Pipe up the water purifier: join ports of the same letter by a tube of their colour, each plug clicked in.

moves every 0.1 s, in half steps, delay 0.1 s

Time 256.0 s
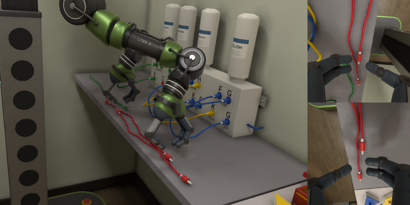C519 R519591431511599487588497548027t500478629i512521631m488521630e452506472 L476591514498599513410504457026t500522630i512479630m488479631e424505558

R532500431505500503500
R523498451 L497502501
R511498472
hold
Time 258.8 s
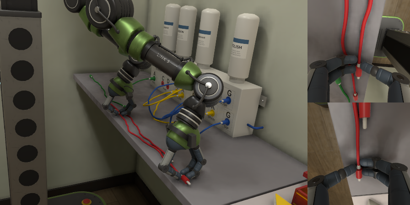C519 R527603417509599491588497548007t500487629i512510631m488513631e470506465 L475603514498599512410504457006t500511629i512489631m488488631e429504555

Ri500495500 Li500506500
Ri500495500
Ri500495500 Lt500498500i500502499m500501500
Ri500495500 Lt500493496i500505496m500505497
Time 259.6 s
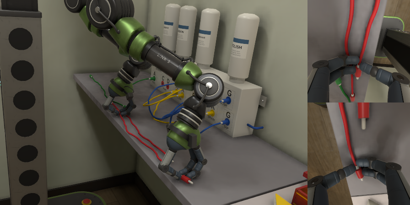C519 R527603417509599491588497548004t500487628i512503630m488512630e470506465 L476604514498599512410504457002t500509627i512493629m488488629e429504555

hold
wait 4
L493502501
R497496501 L493498501
R497480503 L494482499
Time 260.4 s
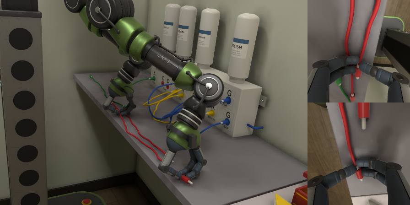C519 R527604417509599491588497548003t500488627i512503629m488512630e470506465 L476603514498599512410504456001t500509627i512493629m488489629e429504555

R497462503t500510495i500493496m500492496 L496464500
R497454503t500506498i500495498m500495498 L498458499t500492495i500507496m500508496
R497460503t500504498i500497498m500496498 L498462499t500495498i500504498m500505498
R497476503i500496498 L497476501t500497499i500503499m500504499
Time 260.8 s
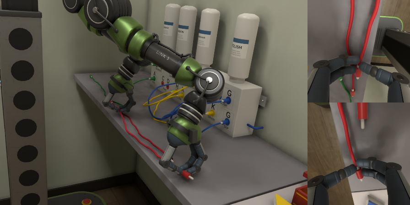C519 R527599417509599491588497548003t500488628i512503630m488512630e468507466 L475599513498599512410504457001t500509627i512493629m488489630e427505557

R497488501t500505498
Lt500496498i500504498
hold
hold
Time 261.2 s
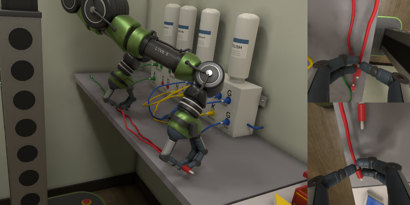C519 R527596417509599491588497548004t500487628i512504631m488512630e466507467 L475596514498599512410504457002t500510628i512493630m488488630e426505557

Rm500495498
hold
R495498502
hold
hold
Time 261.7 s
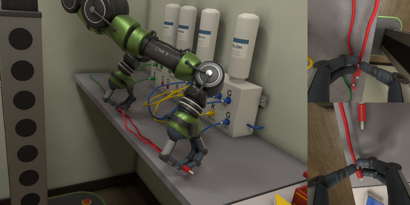C519 R527596417509599491588497548004t500487629i512504631m488512631e466507467 L475596514498599512410504457002t500510628i512493630m488488630e426505557

hold
R501462522501492498500 L502468521502512492500
R504424544499484497500 L505438542506524483500
R505396562500480496500 L506416558509534476500
R503392565500478496500t500506497i500495497 L506412562508536473500t500495497i500505497m500505497
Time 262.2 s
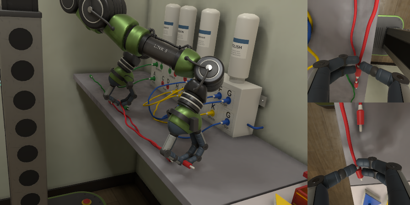C519 R527592420509599491586496551004t500487629i512504631m488512631e463507469 L476592516502599513408507462002t500510628i512493630m488488630e423506560

R502402567500478496500t500507496i500494496m500493497 L509416561509536471500t500494497i500506497m500506497
R505416566502478496500t500509495i500493495m500492496 L512422560507536470500t500492495i500507496m500507496
R505436566502478496500t500510494i500492495m500491495 L514434560504538471500t500491495i500508496m500508496
R504454568502476496500t500511493i500491494m500491495 L515444562501538474500t500490494i500509495m500509496
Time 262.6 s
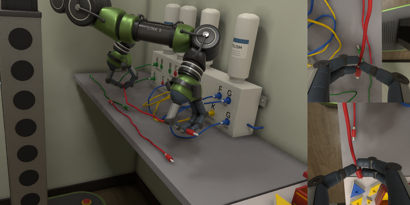C519 R528577430513599492580495560003t500488628i512504631m488512631e453506472 L478580525519597515405521479002t500510628i512493630m488489630e411507567

R500472572502476496500t500512492i500490494m500490494 L519458564498540479500t500489493m500510495
R500482577502474496500 L520470567496542485500i500510494
R496490580503474495500t500508495i500492496m500492496 L524482568495544491500t500490494i500508495m500509495
R497494582503474495500t500504498i500495498m500495498 L526490567498544495500t500492495i500507496m500508496
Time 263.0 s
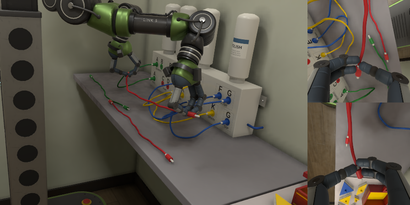C519 R528569443516599495570493571002t500488628i512503630m488511630e447505471 L482570537536593507407536504001t500509628i512494630m488489630e402506572

R494496583503474495500 L529496566503544497500t500491494i500508495
R494496585503474495500t500505498 L530498564507544499500t500492495i500507496
R493496587504472495500t500506497i500495497 L532500565508544502500t500491494i500508495
R492496589504472495500t500507496i500494496m500493497 L534500564507544503500t500490494i500509495m500509495
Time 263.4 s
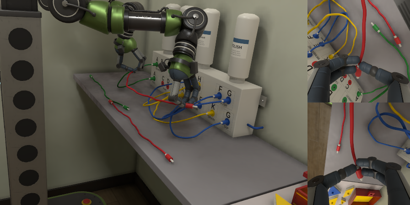C519 R528568457519598498558490581003t500487628i512504631m488512631e442504468 L486569548538592498411538527001t500509628i512494630m488489630e399506571

R489496590504472495500t500509495i500493495m500492496 L537500563506544505500t500489492i500510494m500510494
R488496589503474497500t500510494i500492494m500491495 L539500562509544509500
R487496586503474497500t500511493i500491494 L539502558511542514500t500490494i500508495m500509495
R486496584503474497500t500512492i500490493m500490494 L541504554514540517500t500490494i500509495m500510495
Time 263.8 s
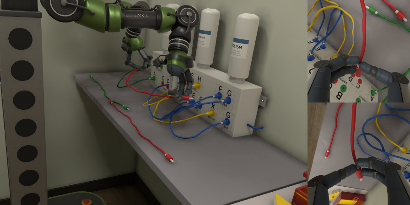C519 R526568472521598503544488589003t500488628i512503631m488511631e440504462 L492569558534594492420534550001t500509627i512494630m488489630e402506568

R485496581504476495500 L538516551518538519500t500489493i500509494
R484496578503478497500 L538528546521538521500t500492496i500507496m500507496
R482496578503478497500i500490494 L537544544522538519500t500494497i500506497m500506497
R482496578503478497500t500508496i500493496m500492496 L539558544523536517500t500495498i500505498m500505498
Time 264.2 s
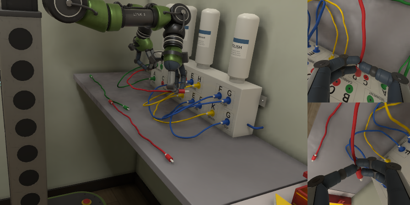C519 R524567486523597507531486594002t500488628i512503630m488511631e441504457 L499572567522597493431521569001t500509628i512494630m488489630e413507567

R481496575503478497500t500507496m500494496 L540572543522534515500t500493496i500506496m500506497
R482496571503480497500t500505498i500495498m500495498 L539578540519534511500t500492495i500507495m500508496
R483498560503482497500 L533576533514528509500t500493496i500507496m500507497
R486498549503486499500i500495497 L527568528511522505500
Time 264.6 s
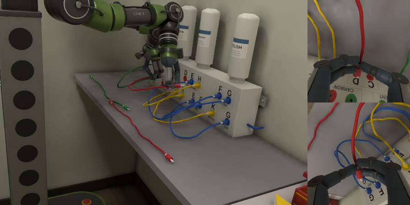C519 R522567497523597511521485597002t500488628i512503631m488511631e445504455 L505581574513599501443507582001t500510628i512493631m488489631e425506566

R490498531t500505498m500496498 L518550517505514503500t500492495i500507496m500507496
Rt500503499i500497498m500497498 L510532511t500493496i500506496
R495498506502498501500 L505516504t500496498i500504498m500504498
R497498501
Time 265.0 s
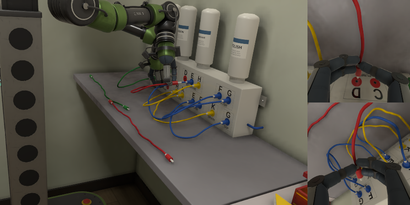C519 R520566505523596513513483598003t500488629i512504631m488512631e448504454 L510593578510599505454500589001t500510628i512493631m488489631e432504565

hold
Rt500504498i500496497m500496498 Lt500497499i500503498m500503498
hold
Rt500505498i500495497
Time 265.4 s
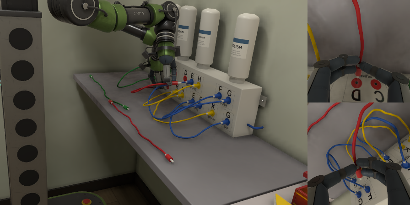C519 R519566505522596514513483598003t500487629i512504631m488511631e447504454 L510594579510599505454500589002t500510629i512493631m488489631e433504565

Rt500505497m500495497
Rt500506497i500494496
L507498503501496498500
L515496505501494498500
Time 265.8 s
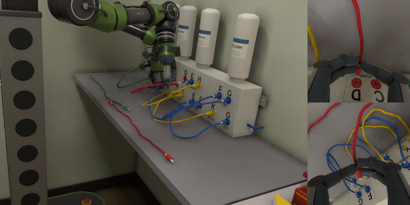C519 R520566505522596514513483598003t500488629i512504631m488511631e447504454 L510594579510599505454500589003t500511629i512493631m488489631e433504565

L521496507501494498500
L520496509
L516502508
L512504508
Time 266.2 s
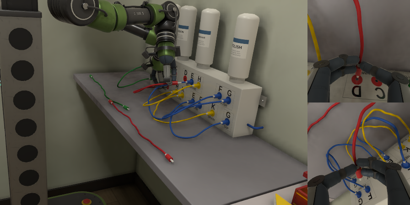C519 R520566505522596514513483598003t500488629i512504631m488511631e447504454 L513593580511599505452500588003t500511629i512493631m488489631e436503565

L511504505
L511500505
L511500505
L512498508
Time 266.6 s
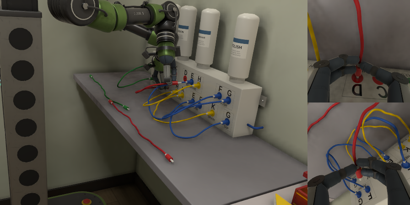C519 R520566505522596514513483598003t500488629i512504631m488511631e447504454 L515594581511599505451500587003t500511629i512493631m488489631e439503566

L512498508
Lt500495497i500505497m500505498
hold
hold
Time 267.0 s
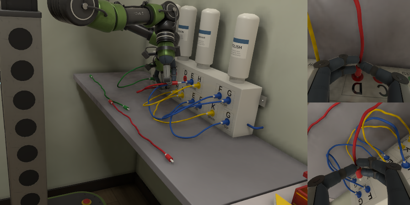C519 R519566505522596514513483598003t500488629i512504631m488511631e447504454 L516594582510599505452500587003t500510629i512493631m488489631e441502566

L509498504t500494496i500506496m500506497
L515498507
L520496509t500493496m500507497
L525494512t500493496i500507496
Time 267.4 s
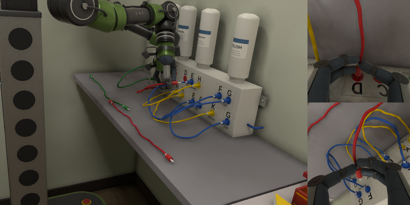C519 R519566505522596514513483598003t500488629i512504631m488511631e447504454 L516594582510599506452500588002t500510628i512493631m488489630e441502566

R499500502 L529494513t500492496
L529494513m500508496
Lt500492496i500507496
L525496512t500491495i500508495m500509495
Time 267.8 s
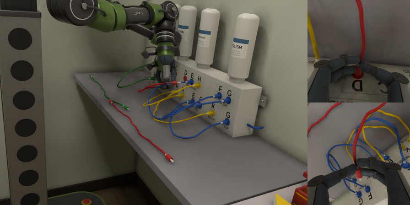C519 R519566505523596514513483598003t500488629i512504631m488511631e447504454 L518594582510599505452500587001t500509628i512494631m488488631e443501566

hold
L524498511t500490494m500510495
R503500503500500500500 L515498505
L504498500i500509495m500511495
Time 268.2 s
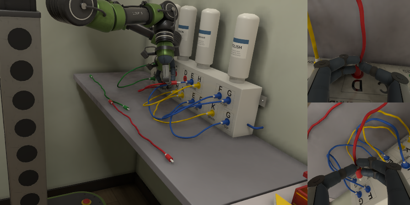C519 R519566505523596514513483598003t500488629i512504631m488511631e447504454 L518594583510599506451500587001t500509628i512494630m488488631e444501566

L499498497t500489493i500510494m500511494
L497500497500500500500
hold
hold
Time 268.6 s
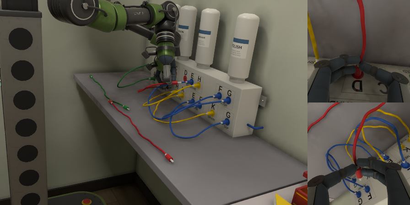C519 R520566505523596514513483598003t500488629i512504631m488511631e448504454 L517594582511599506451500587001t500509628i512494630m488488631e442502566

hold
L495500497
L493500497
hold
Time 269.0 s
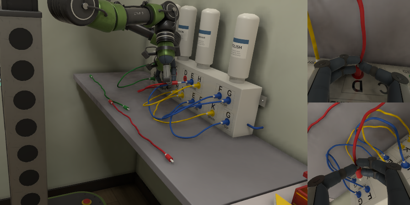C519 R519566505523596514513483598003t500488629i512504631m488511631e447504454 L517594582511599506451500587001t500509628i512494630m488488631e442502566

hold
hold
L498500499
L505498503m500511494
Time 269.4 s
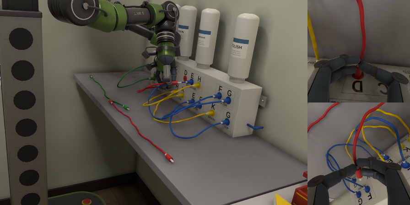C519 R519566505523596514513483598003t500488629i512504631m488511631e447504454 L517594582511599506451500587001t500509628i512494630m488489631e441502566

L513498506
R500500500 L518496508t500490494i500508495m500510495
L524494511t500489493i500509494
L529494513m500511494
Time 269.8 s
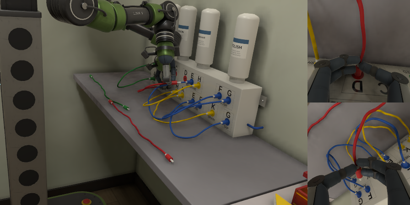C519 R519566505523596514513482598003t500488629i512504631m488511631e447504454 L517594582510599506451500587001t500509628i512494630m488489631e443501566

L529492513
hold
L526494514
hold
L527496513
hold
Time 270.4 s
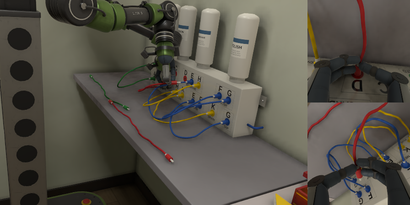C519 R519566504523596514513482598003t500488629i512504631m488511631e447504454 L518594583509599506451500587001t500509627i512494630m488488631e444501566

L528496511
L529494509
L528494511
hold
L527496513
L525496512
L517498506
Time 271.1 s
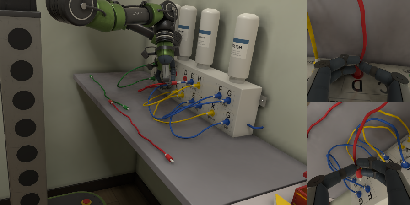C519 R519566505523596514513482598003t500488629i512504631m488511631e447504454 L518594583509599506451499587001t500509627i512494630m488488631e444501566

L506498501
L501498498
L497500497
hold
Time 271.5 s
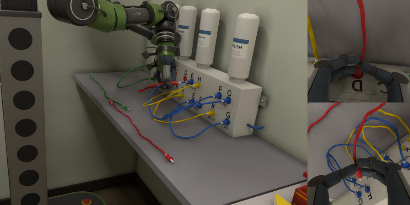C519 R519566505523596514513483598003t500488629i512504631m488511631e448504454 L517594582511599506451500587001t500509628i512494630m488488631e443501566

hold
hold
L495498497
L493498497
